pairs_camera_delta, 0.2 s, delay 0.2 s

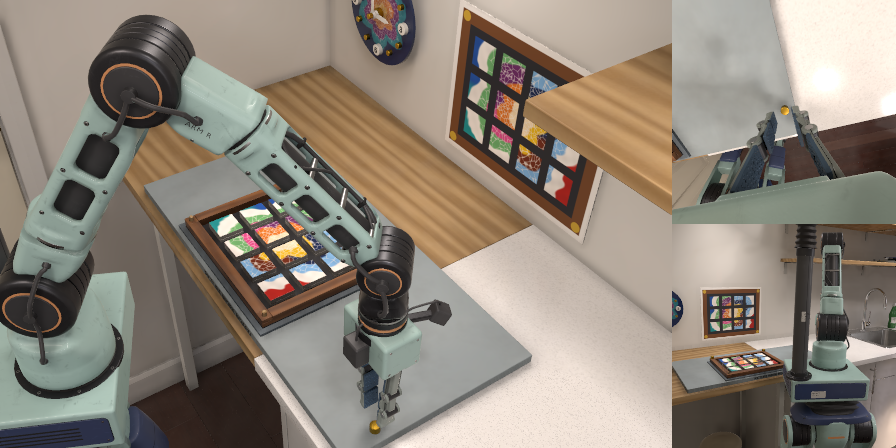R 59 257 1111, 0 75 66, 54 55 -63, 28. Base. Camera 1000, 0 -76 -65

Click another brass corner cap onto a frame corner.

position x=-1 y=+11 z=+7 rotation rx=-0.4 ry=+0.1 rz=+0.0 | base forward=+0 left=+0 turn_left=+0.0
